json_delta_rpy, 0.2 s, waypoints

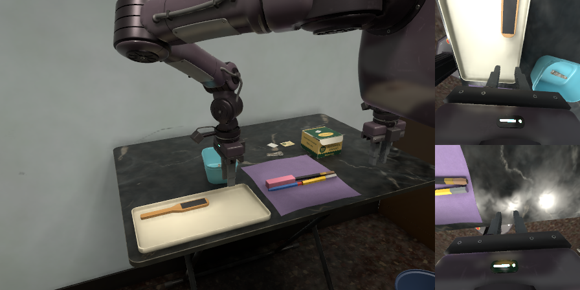R 354 -217 823, 0 -1 -100, -3 -100 1, 26. L 435 232 817, 0 0 -100, 100 -1 0, 32. Base. Camera -282 505 1272, 86 -29 -42, -33 -94 -3

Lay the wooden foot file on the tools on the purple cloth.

{"right": {"position": {"x": 0.0, "y": 0.1, "z": -0.2}}, "left": {"position": {"x": -2.1, "y": 50.6, "z": -3.6}, "rotation": {"roll": 0.1, "pitch": 0.0, "yaw": 0.0}}, "base": {"forward": -0.1, "left": 0.1, "turn_left": 0.0}}
